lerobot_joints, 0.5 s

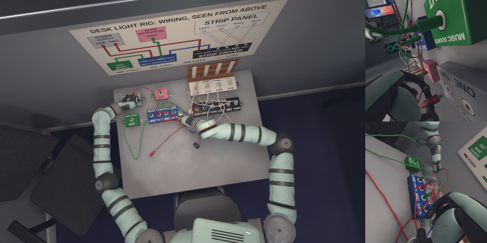R joints 92 40 -69 96 85 -71 55, 557 34 91, 0 0 -100, 70 71 0, 11, tips 14 22 90, 15 56 92, 6 36 62. L joints 67 49 -35 48 140 -64 -125, 745 272 69, 84 -22 -50, 25 97 0, 2, tips 15 -28 91, 21 -47 93, 5 -38 52. Torso joints 164. Base. Camera 393 59 1150, 17 -1 -99, -14 -99 -2
{"right_j1.pos": 92.2, "right_j2.pos": 39.7, "right_j3.pos": -68.9, "right_j4.pos": 96.4, "right_j5.pos": 85.3, "right_j6.pos": -70.7, "right_j7.pos": 55.0, "right_grip.pos": 14, "right_thumb_x.pos": 14.2, "right_thumb_y.pos": 22.3, "right_thumb_z.pos": 90.4, "right_index_x.pos": 14.7, "right_index_y.pos": 56.4, "right_index_z.pos": 91.6, "right_middle_x.pos": 5.5, "right_middle_y.pos": 36.3, "right_middle_z.pos": 61.8, "left_j1.pos": 66.9, "left_j2.pos": 49.0, "left_j3.pos": -34.9, "left_j4.pos": 48.0, "left_j5.pos": 140.3, "left_j6.pos": -64.1, "left_j7.pos": -125.0, "left_grip.pos": 3, "left_thumb_x.pos": 15.4, "left_thumb_y.pos": -27.6, "left_thumb_z.pos": 91.0, "left_index_x.pos": 20.6, "left_index_y.pos": -46.6, "left_index_z.pos": 92.6, "left_middle_x.pos": 5.1, "left_middle_y.pos": -38.4, "left_middle_z.pos": 52.2, "t1.pos": 163.8, "forward.pos": 0.0, "left.pos": 0.0, "turn_left.pos": 0.0}

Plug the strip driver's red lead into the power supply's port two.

{"right_j1.pos": 92.1, "right_j2.pos": 39.7, "right_j3.pos": -68.9, "right_j4.pos": 96.4, "right_j5.pos": 85.2, "right_j6.pos": -70.6, "right_j7.pos": 54.9, "right_grip.pos": 15, "right_thumb_x.pos": 13.6, "right_thumb_y.pos": 22.3, "right_thumb_z.pos": 89.9, "right_index_x.pos": 14.7, "right_index_y.pos": 56.2, "right_index_z.pos": 91.6, "right_middle_x.pos": 5.5, "right_middle_y.pos": 36.4, "right_middle_z.pos": 61.9, "left_j1.pos": 61.2, "left_j2.pos": 46.3, "left_j3.pos": -27.8, "left_j4.pos": 49.6, "left_j5.pos": 141.3, "left_j6.pos": -61.9, "left_j7.pos": -133.4, "left_grip.pos": 0, "left_thumb_x.pos": 16.9, "left_thumb_y.pos": -36.3, "left_thumb_z.pos": 86.6, "left_index_x.pos": 17.7, "left_index_y.pos": -37.9, "left_index_z.pos": 87.1, "left_middle_x.pos": 5.2, "left_middle_y.pos": -38.0, "left_middle_z.pos": 52.6, "t1.pos": 164.2, "forward.pos": 0.0, "left.pos": 0.0, "turn_left.pos": 0.0}
